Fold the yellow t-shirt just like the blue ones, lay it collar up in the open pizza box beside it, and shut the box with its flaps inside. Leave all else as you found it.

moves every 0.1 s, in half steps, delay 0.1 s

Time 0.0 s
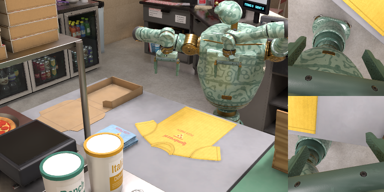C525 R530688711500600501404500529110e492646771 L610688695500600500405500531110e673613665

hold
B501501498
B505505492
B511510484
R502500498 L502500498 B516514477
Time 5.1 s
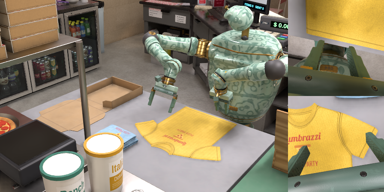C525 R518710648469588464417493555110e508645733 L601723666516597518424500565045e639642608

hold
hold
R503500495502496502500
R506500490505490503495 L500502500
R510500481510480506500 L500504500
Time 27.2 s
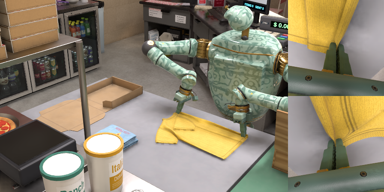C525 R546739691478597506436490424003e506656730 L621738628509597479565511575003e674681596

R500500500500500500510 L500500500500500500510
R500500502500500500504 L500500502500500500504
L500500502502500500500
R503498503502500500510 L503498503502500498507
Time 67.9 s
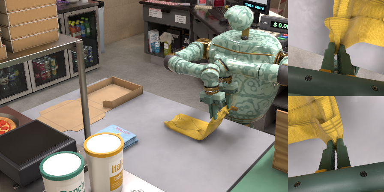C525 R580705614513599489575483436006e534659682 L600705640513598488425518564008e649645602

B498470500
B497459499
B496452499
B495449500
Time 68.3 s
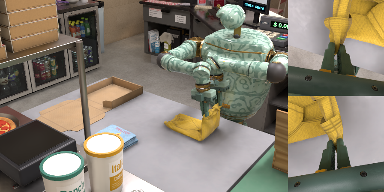C525 R567705625513598489575483436006e521659692 L587705651513598488425518564008e636645612

B495449500
B496453500
B497460499
B498471499
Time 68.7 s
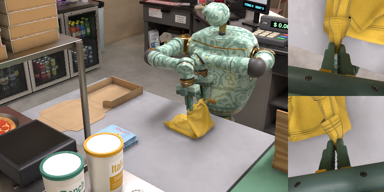C525 R552705639513598488574482436006e506659706 L572704665513598488425518564008e621645626

B498483500
hold
hold
hold
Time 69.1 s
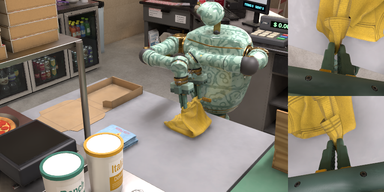C525 R549705641513598489575482436006e503659708 L569704667513598488425518564008e618645629

hold
hold
hold
hold
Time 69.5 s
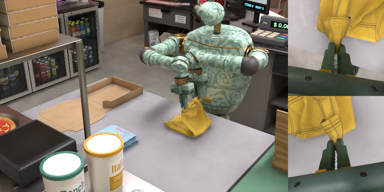C525 R549705641513598489574483436006e503659708 L569704667513598488425518564008e618645629

hold
hold
hold
R498502502 L498502502
R495506505 L495506505
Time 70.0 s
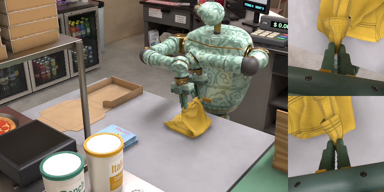C525 R549705641513598489575483436006e503659709 L569705667513598488425518564008e618645629

R488512511500500498500 L488512511
R485520516 L483520516500500498500
R480526521498500498500 L478526519
R478530521 L478530521
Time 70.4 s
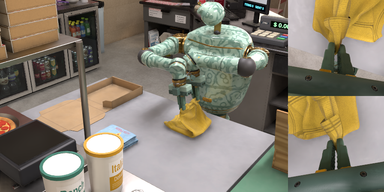C525 R546710644514598488574481436006e499662712 L565709670514598488426519564008e613648631

R478534519 L478532521
R482536518500498500500 L480536521
R482536518 L481538517e476534512
R481536517502500502500 L483538516e481538508
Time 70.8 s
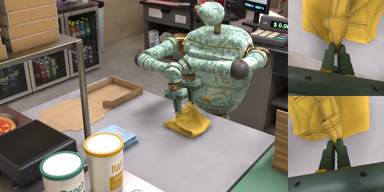C525 R541717648514598487575481436006e495668716 L561717674514598488426519564008e607654633

R485540516503500503500 L483538516501500504500
R487540513503500505500 L485540514503500505500
R487542513505500505500 L487542513505500505500
R488542511505500505500 L490542512505500505500
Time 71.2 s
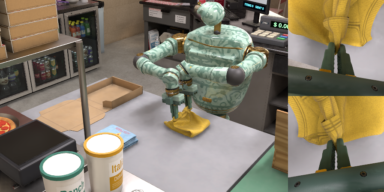C525 R538726651512599490575485436006e494672718 L557725677512599490425515564008e604662635

R490540508506500507500 L492540510506500507500
R494536508506500509500 L494538508506500507500
R495530505506500507500 L495530505506500507500e512542497
R497524505506500507500 L497524503506500507500
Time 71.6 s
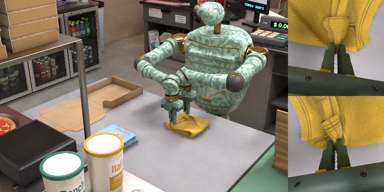C525 R536734652507600495576491435006e495675718 L555733679507600494425509565008e606671635

R498516502 L498516500504500507500
R500510502503500503500 L500510500
hold
hold
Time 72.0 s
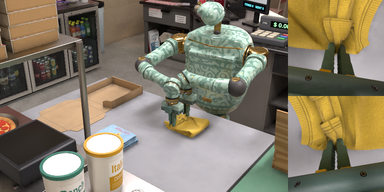C525 R536736653504600497576495435006e497676717 L555736679504600496424506565008e607674634

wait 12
R502500500500500500512 L502500502502500500510
L502500500502500502500
R502500500500500502511 L502500500500500502512
R498500500 L500500502500500502500
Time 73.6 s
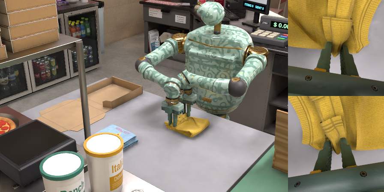C525 R536736653504600497576495435027e497676716 L555736679504600497424505565028e608675634

R495500503503500503500 L495500505503500503500
R485502514505500505500 L484500512503498503500
R476502522 L476502520503498503500
R471502527503500503500 L473502527503500503500
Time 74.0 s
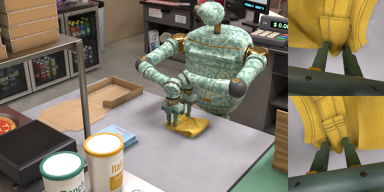C525 R534737654501600499576499435028e495675717 L553736680502600499424502565028e606676635

R471502527 L471502527
R473502525 L473502525
R473502527 L473502525
R471502527 L471500525
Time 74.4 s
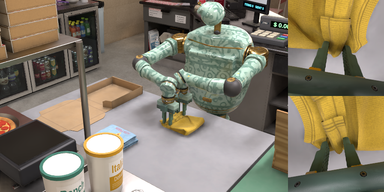C525 R528737659500600500576500435028e491675723 L547736686501600500424501565028e601676639

R473500525 L473498525e477508524
R480490519 L480488519
R485480514500502500503 L485478514500500502503
R494470508 L491468506
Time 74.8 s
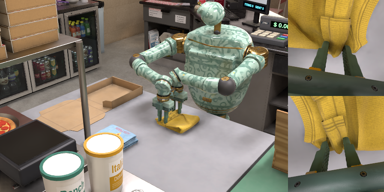C525 R523736664500600500576500435030e487674728 L542735690501600500424501565028e596675643

R498464502 L498464502500500500505
R505462497 L505462497
R512466491502500500504 L511466493
R517468486 L516468488
